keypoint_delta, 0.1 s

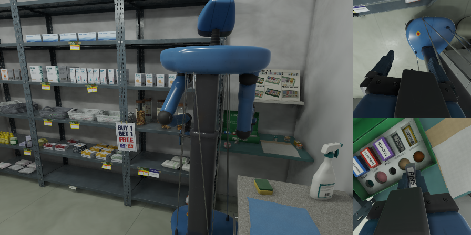R 634 482 1619, 19 95 27, 83 -1 -56, 23. L 86 577 1496, 0 100 0, 84 0 -55, 94. Base. Camera 594, 0 23 97, 100 -2 0

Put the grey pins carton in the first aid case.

R513501524492500495489500508 L500500500 B500500500
